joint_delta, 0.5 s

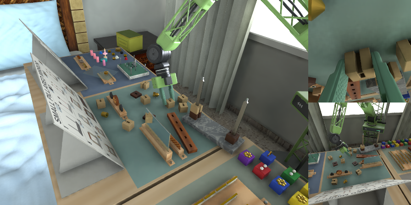R joints 14 50 98 28 57 -151, 825 -87 12, -23 46 -86, -90 -45 0, 35. Torso joints 573. Base. Camera 957 686 585, -6 -80 -59, -100 4 4

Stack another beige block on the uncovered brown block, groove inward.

R500498500499502501465 B500500500
